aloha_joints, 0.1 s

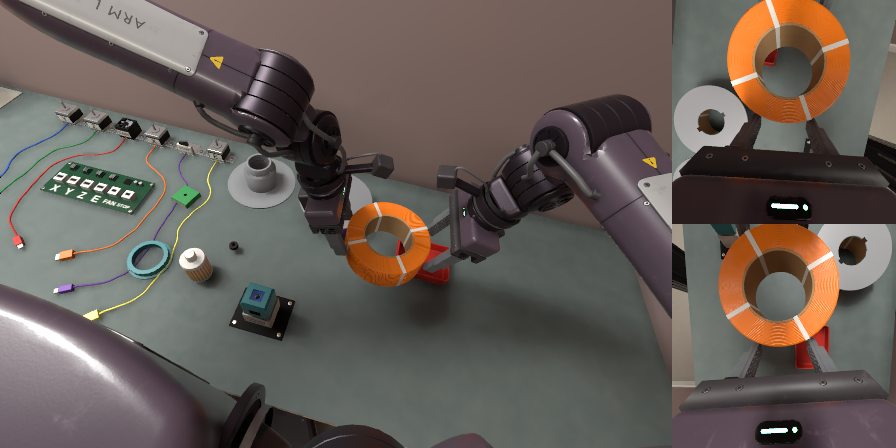R joints 111 74 -106 106 -84 23 -151, 435 -314 182, -3 32 -95, 100 8 0, 64. L joints 121 -2 -115 96 -41 23 -69, 421 -158 179, 2 -32 -95, -100 -9 0, 64. Torso joints 725. Base. Camera 120 -184 643, 56 8 -83, 25 -96 8
[2.110, -0.026, -2.007, 1.668, -0.723, 0.399, -1.200, 0.59, 1.946, 1.286, -1.848, 1.848, -1.466, 0.407, -2.639, 0.58, 0.725, 0.000, 0.000, 0.000]

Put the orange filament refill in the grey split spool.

[2.117, 0.008, -2.003, 1.679, -0.706, 0.400, -1.216, 0.58, 1.971, 1.253, -1.865, 1.852, -1.442, 0.439, -2.599, 0.58, 0.725, 0.000, 0.000, 0.000]
